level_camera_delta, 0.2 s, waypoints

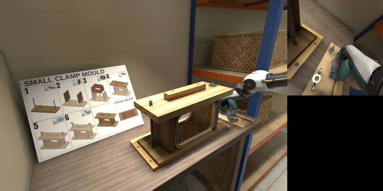R 373 378 661, -9 99 -5, -52 0 86, 16, tips 17 24 106, 17 66 107, 7 44 73, -10 40 65, -21 39 59. Base. Camera 379, -2 36 93, 100 6 0

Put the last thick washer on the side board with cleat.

R500495499500500499485t500503500i500496499m500500496r500500496l501500496 B500500500
